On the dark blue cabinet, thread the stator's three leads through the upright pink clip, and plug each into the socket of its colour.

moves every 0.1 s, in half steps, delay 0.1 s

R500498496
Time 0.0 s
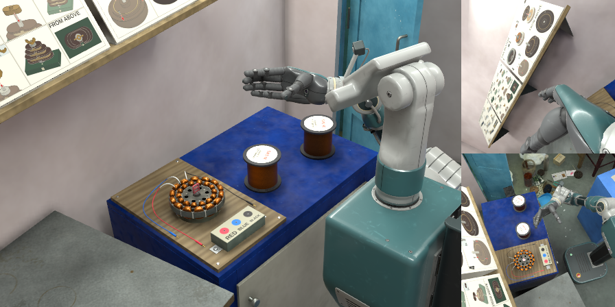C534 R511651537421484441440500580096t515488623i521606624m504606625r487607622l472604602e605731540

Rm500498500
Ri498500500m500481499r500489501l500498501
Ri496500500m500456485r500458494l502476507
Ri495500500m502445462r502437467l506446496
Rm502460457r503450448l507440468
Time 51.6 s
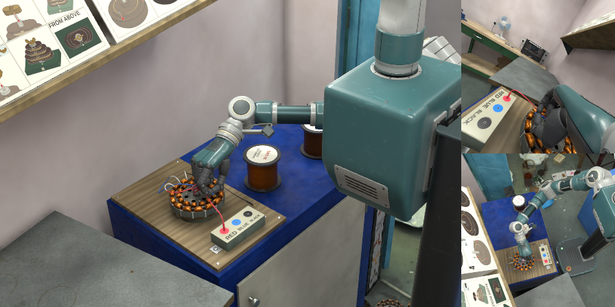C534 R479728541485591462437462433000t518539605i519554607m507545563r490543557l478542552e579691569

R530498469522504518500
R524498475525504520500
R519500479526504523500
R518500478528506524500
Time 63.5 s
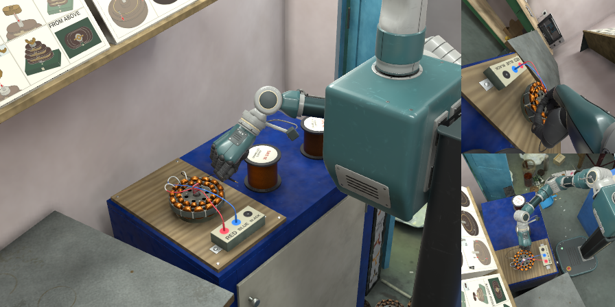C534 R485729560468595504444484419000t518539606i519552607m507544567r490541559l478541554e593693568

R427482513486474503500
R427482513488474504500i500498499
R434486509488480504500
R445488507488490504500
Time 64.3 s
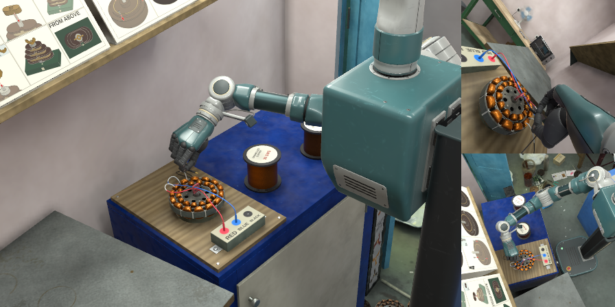C534 R462724563462591483456466417000t518539606i519552607m507544567r490541560l479541555e562688566

R496502488492536505500
R494502487492534505500
R496504488492532505500
R498508487494526506500
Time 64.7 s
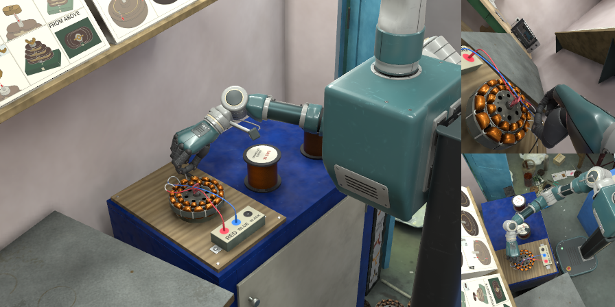C534 R460725561456589488438460433000t518539606i519552607m507544567r490541560l479541555e571695563

R503518488498518503500
R504524489499510502500
R502516492
R500506496
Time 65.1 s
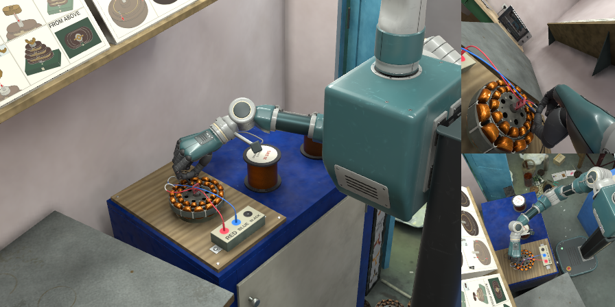C534 R461729559453588492431458441000t518539606i519552607m507544567r490541560l479541555e576699559

hold
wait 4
R502498497
hold
hold
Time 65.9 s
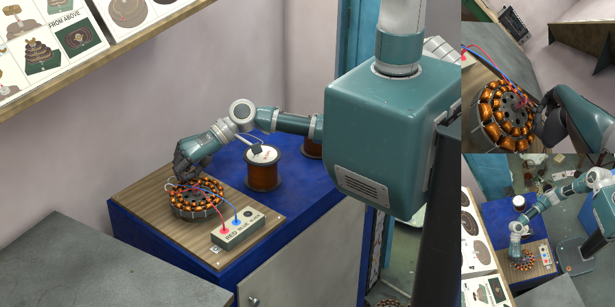C534 R461729559453588492431458441000t518539606i519552607m507544567r490541560l479541555e576699559

R499498497
hold
R500498496500498500500
R505496491498496499500
R509496489499496497500
R510498487
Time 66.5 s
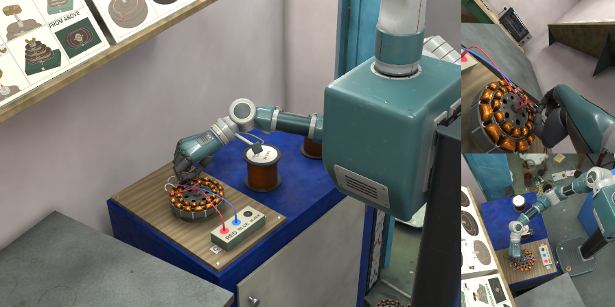C534 R461728559453588491432457440000t518539606i519552607m507544567r490541560l479541555e576699559

R509500489
R507498488
R506498490
R509500489
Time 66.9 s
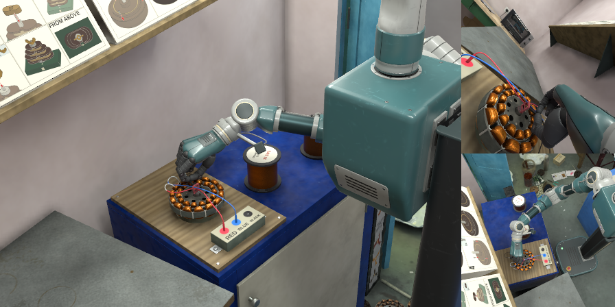C534 R463728557454588490432458440000t518539606i519552607m507544567r490541560l479541555e578699559

hold
R503500495
hold
hold
R506500490500496500500
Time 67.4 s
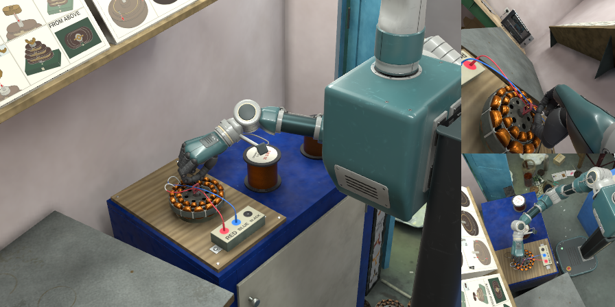C534 R464728556454588490432458440000t518539606i519552607m507544567r490541560l479541555e579700559

R511500486498492499500
R513500482499492497500
R512500484499494497500i500499500
R507500488499496497500t500501500
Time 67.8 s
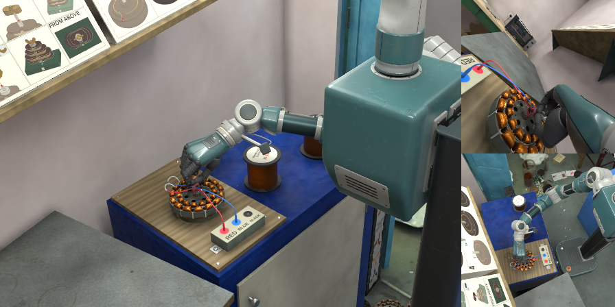C534 R467728553456589488434459437000t518539606i519552607m507544567r490541560l479541555e580700559

Rt500499500i500501500
Rt500498500
Rt501497500i500502500
Rt501497500i500503500
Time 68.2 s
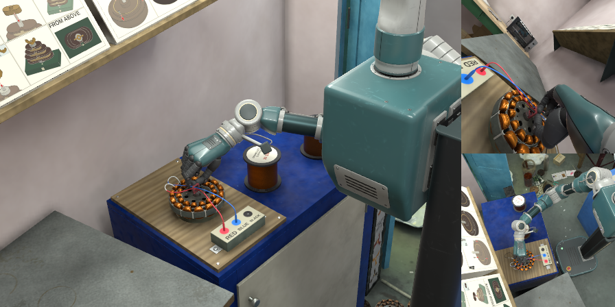C534 R467729553457589487435459436000t517538606i519553608m507544568r490541560l479541555e580700559

Rt500495501i499507500m500500501r500500501l500500501
Ri499508500m500499503r500499503l500499502
Rt500498500i499507500m500498504r500498503l500498503
Ri499505500m500499504r500499503
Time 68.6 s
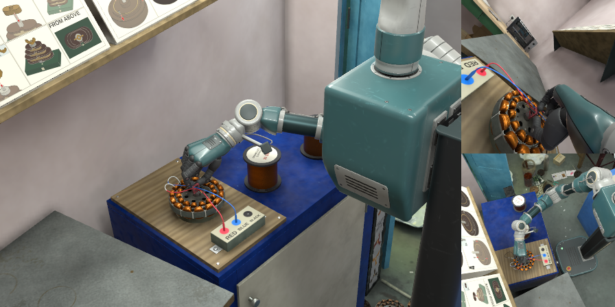C534 R467728553457589487435459436004t518533607i518561608m507544570r490541562l478540556e580700559

Ri500501500m500500503l500500502
Ri500498500m500501502r500500502l501500502
Rr500500502
hold
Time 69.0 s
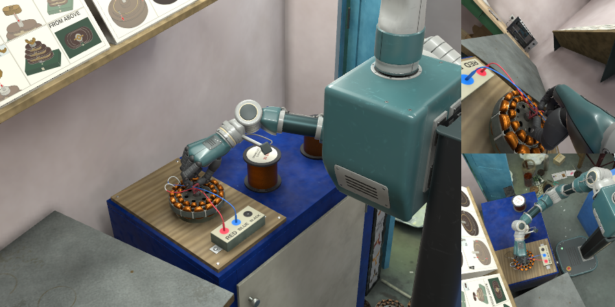C534 R467729553457589487435459436005t518533606i518562608m507543573r490540565l479539559e580700559

hold
R501496498
R503488502
R505480503t499501500i500498500
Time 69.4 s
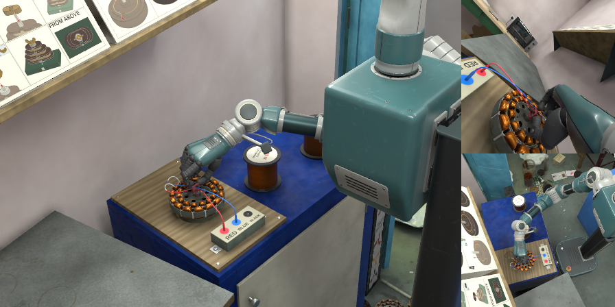C534 R467728553457589487435459436004t518533606i518561608m507544574r490540566l479539560e580700559

R506480501496496495500t500501499
R507488500490492489500t500503498i501496498m500500498r500501498l500501498
R507496497486488485500t500499500i500499500m500500501r500501500l500501500
R505500491482486480500t500501500i500498500m499500500l500500499
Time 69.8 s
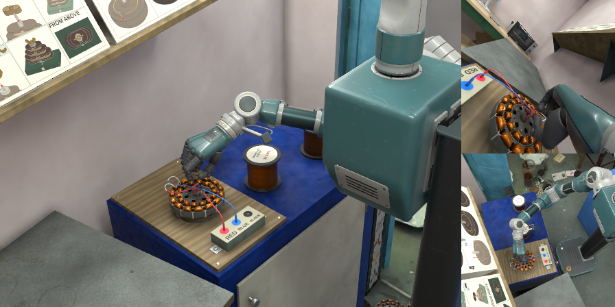C534 R469725554462590481435459436001t518535605i519558607m507544573r490540565l479539559e579698561

R506500490481484477500t500500501i500500501m499500502r500500501l500500501
R507500488481484477500t500501500i500499500m500500501
R509500489480484479500t500500501i500501501
R508502491482486480500
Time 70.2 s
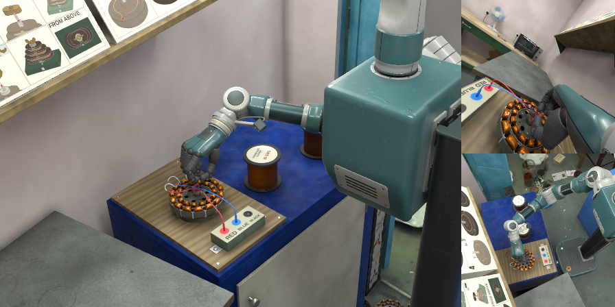C534 R471725551480591465436460435001t518535606i518558608m506543574r490541566l478539559e572694564

R504500493491490488500
hold
R502498497500500500500
hold
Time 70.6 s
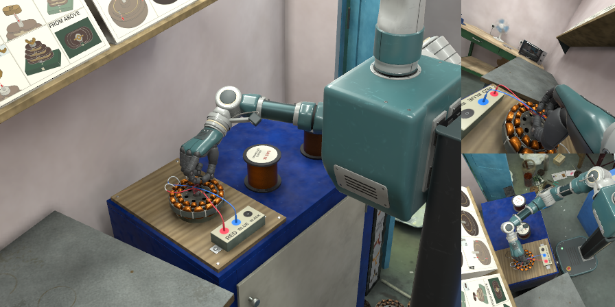C534 R472725550488590458437461433001t518535607i518559608m506543574r490541566l478539559e567692564

R499502497
R494510494
R491518492
R492520490
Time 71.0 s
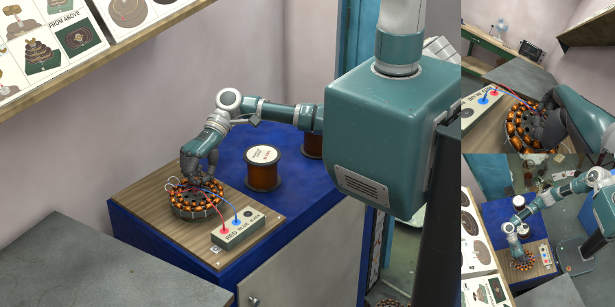C534 R472727550488590458436460434001t518535607i518559608m506543574r490541566l478539559e567693564

R493516491t500502500i500498500
R495508492t500502499i500497499m500500499
R497500493t500502500m499500500
Rt500501499
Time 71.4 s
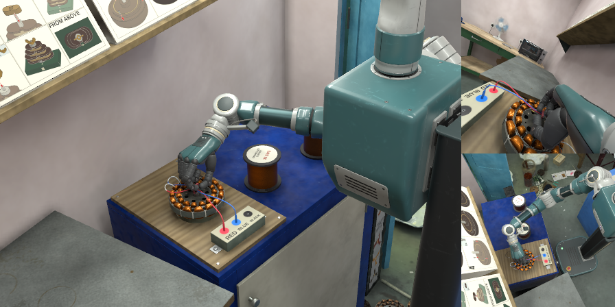C534 R470729549488590458436460434000t518536606i518557608m506543574r490541566l478539559e565693562

Rt500502499i500498499m500500498r500500498l501500498
Rm500500497r500500497
Rt500503498i501497498m500500497r500500497l501500497
Rt500504498i501497498m500500497r500500497
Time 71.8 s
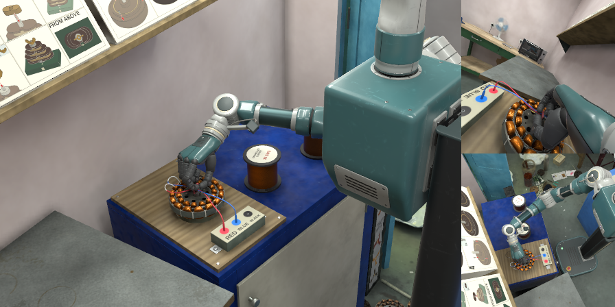C534 R470729549488590458436460434000t518537606i519555607m506543572r490541563l479539558e565693562

Rt500504498i500497499m500500497r500500497l500500498
Ri500498500m500500497r500500497l500500498
Rt500502499i500499500m500500497r500500497l500500498
Rt500501500i500499500r500501498l500501498
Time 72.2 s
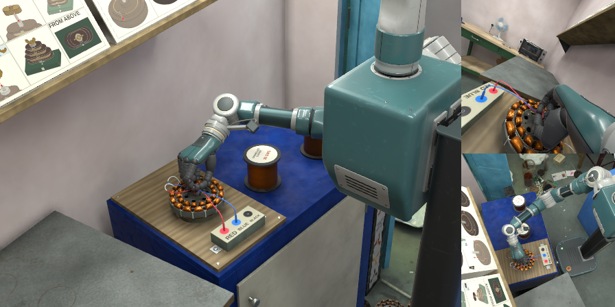C534 R470729549488590458436460434000t518538605i519554607m506543568r490540560l479539555e565693562

Rm500501499l500501499
Rr500501501l500501500
Rt499502500m500500501
hold
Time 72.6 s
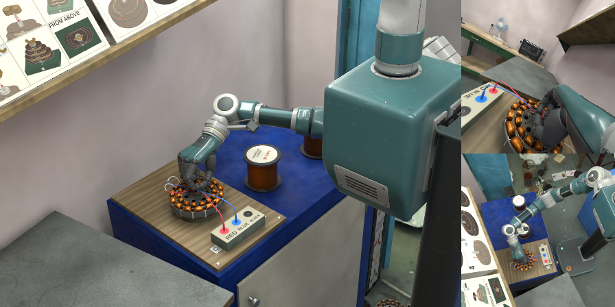C534 R470729549488590458436460434000t518538606i519554607m506544566r490541559l478541554e565693562

Rl501500501
hold
R498500496t500502499
R500500496
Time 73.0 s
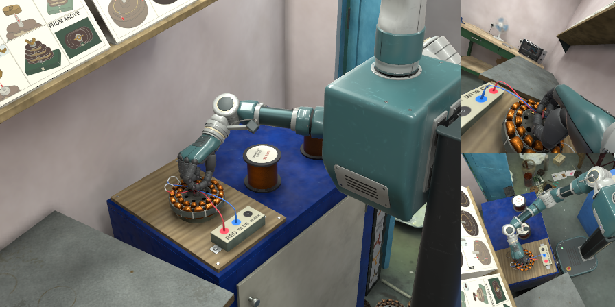C534 R470729549488590458436460434000t518538606i519554607m506544567r490542560l479541554e565693562

R505498491i500498500
R512496488
R515496486
R515496486t500503499
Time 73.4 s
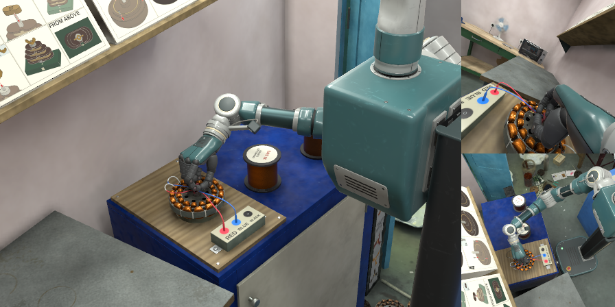C534 R472729548488590458436461434000t518538606i519554608m506544567r490542560l479541554e566694562

R511498490
hold
hold
hold
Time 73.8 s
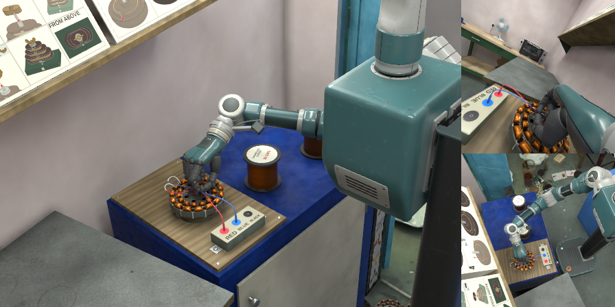C534 R473729546488590458436461434000t518539606i519554608m506544567r490542560l479541554e569695562

R514496488t500504498i501496498m500500501
R529494478502500501500t500506497i501494497m500501500r500500499l500500499
R541494473507502504500t500507496i501493496m500501498r500501498l500500498
R545492476511504509500m500500497r500501497
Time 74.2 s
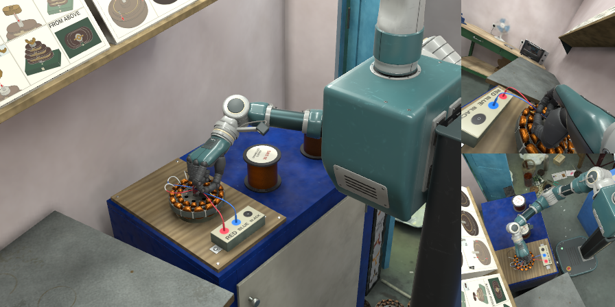C534 R477728544488590459437461433000t518539606i519554608m506544567r490542560l479541554e572696562

R546494478514504511500t501508496m500500497l500501498
R545496480519504516500m500501498r499501498
R539498481524504519500m500501498l500501499
R535498484525504520500
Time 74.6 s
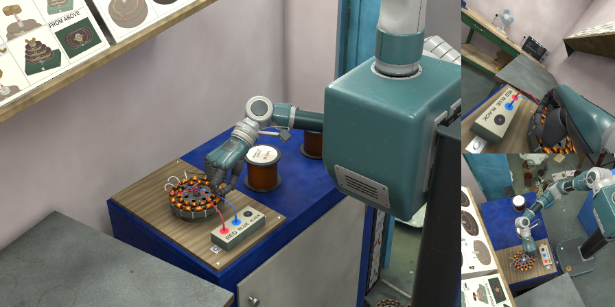C534 R487727540477593471438463431000t518539606i519554608m506545564r490543557l478542552e587698561

R532498486526504523500e566498495
R529500487530506525500
R526502488531506523500
R526502488531506523500
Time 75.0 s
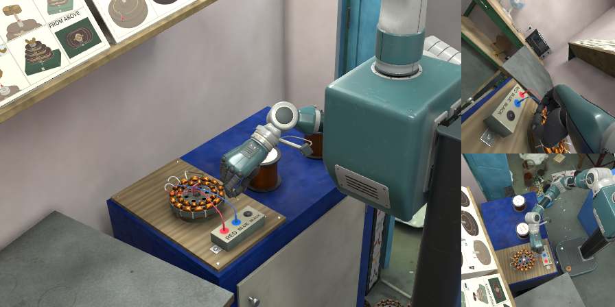C534 R492727538461592491442468425000t518539607i519554608m506545563r489543557l478542551e601698560

R526502488530506525500
R526502488530506525500
R521502489530506525500
R513504489530506525500
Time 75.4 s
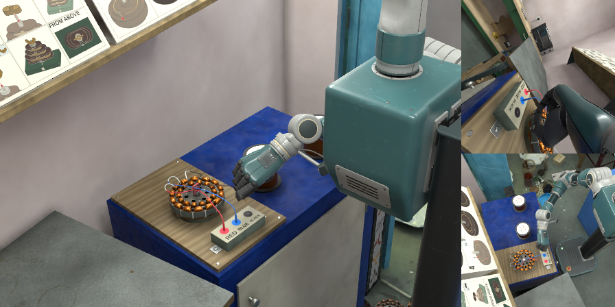C534 R497727537445583512444474421000t518539607i519554608m506545563r489543556l478542551e614698556

R507506488531506523500
R504508489531508523500
R502506489531508526500
R502508489531506526500
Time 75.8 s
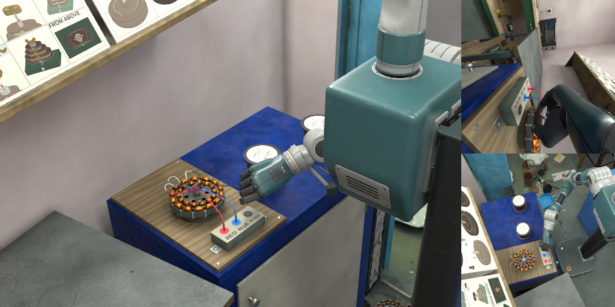C534 R498728536433567532444482419000t518539607i519554608m506545563r489543556l478542551e622700548

R503508490531506523500
R503508490531506523500
R501508491531506523500
R501510491531506523500
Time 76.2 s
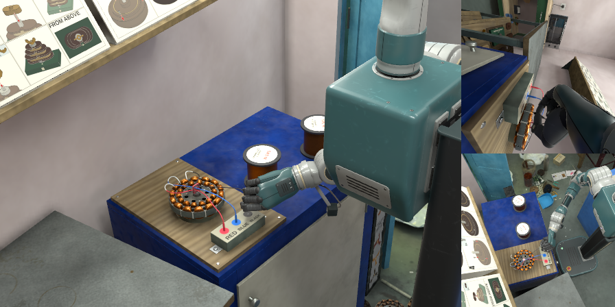C534 R498728535424545547444490418000t518539607i519554608m506545563r489543556l478542551e627702538

R502508489530508525500
R503508490529506522500
R501506494518504513500
R499502497506502506500
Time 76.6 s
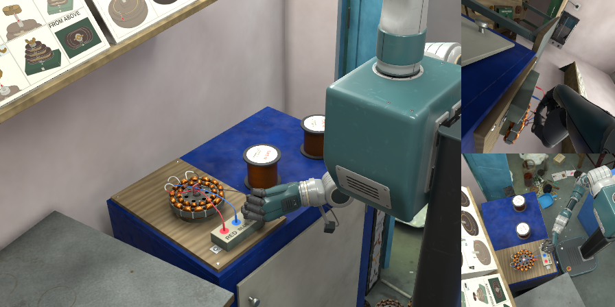C534 R498729534420521557442498419000t518539607i519554608m506545563r489543556l478542551e630704529

R498500499
hold
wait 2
R498500499
hold
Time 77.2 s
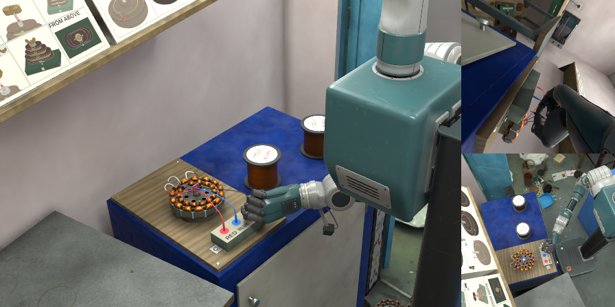C534 R498729534420519557441497419000t518539607i519554608m506545563r489543556l478542551e630704527

R498502499
hold
hold
hold
R505504496
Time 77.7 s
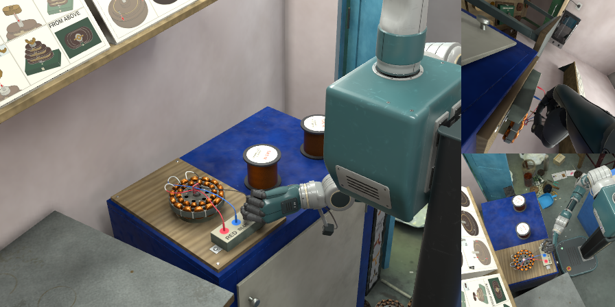C534 R498730534420519557441497419000t518539607i519554608m506545563r489543556l478542551e630704528

R508508495
R508510495
R502510497
R499510497
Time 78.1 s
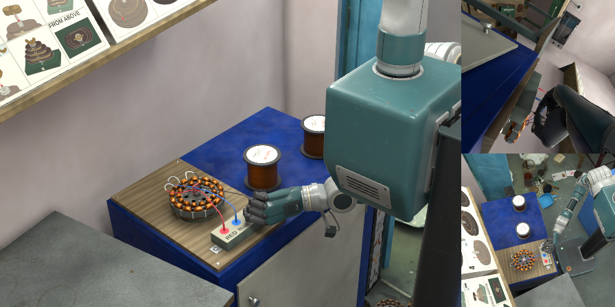C534 R499731534420519557441497419000t518539607i519554608m506545563r489543556l478542551e631704528

R498508499
hold
R499502497
R499502497
